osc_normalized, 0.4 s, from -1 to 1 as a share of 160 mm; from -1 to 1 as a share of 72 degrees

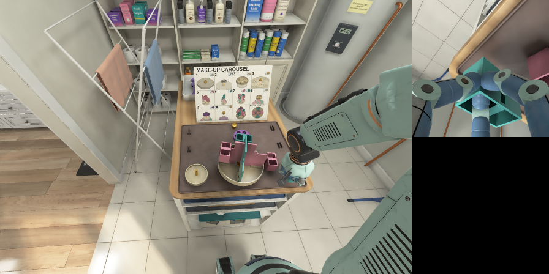R 311 -137 968, 4 -26 -96, 99 15 0, 0, tips 0 -7 145, 7 4 145, -8 5 146. Base. Camera 49 206 1533, 64 -4 -76, -6 -100 0

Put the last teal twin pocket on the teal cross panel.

[-0.101, 0.277, 0.277, 0.054, 0.024, 0.460, 0.82, 0.000, 0.000, 0.000, 0.000, 0.000, 0.000, 0.000, 0.000, 0.000, 0.000, 0.000, 0.000]
